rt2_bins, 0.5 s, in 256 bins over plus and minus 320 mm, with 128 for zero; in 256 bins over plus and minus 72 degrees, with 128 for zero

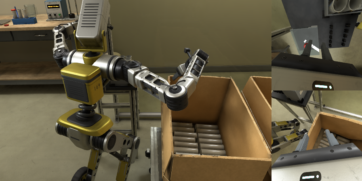R 266 -391 914, 35 55 -76, 85 -53 0, 58. L 499 276 931, 0 -1 -100, -99 -10 0, 31. Base. Camera -796 -694 1483, 75 41 -51, 46 -89 -4

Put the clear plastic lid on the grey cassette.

0 128 128 128 128 128 128 120 136 148 117 128 129 188 153 128 128 128
